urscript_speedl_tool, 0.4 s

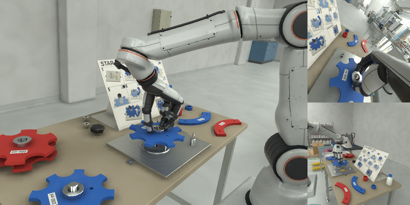R 47 352 766, -1 100 0, 80 1 60, 39, tips 21 37 177, 34 98 178, 9 98 178, -14 61 79, -31 59 72. Base. Camera 447, 3 33 94, 100 -10 0

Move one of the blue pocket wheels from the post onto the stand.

speedl(in_tool([-0.002, 0.002, 0.068, 0.00, 0.00, 0.00]), a=5)
rq_move(209)
set_thumb([0.000, 0.000, 0.000])
set_index([0.000, 0.000, 0.000])
set_middle([0.000, 0.000, 0.000])
set_ring([0.000, 0.000, 0.000])
set_little([0.000, 0.000, 0.000])
set_base([0.000, 0.000, 0.000])
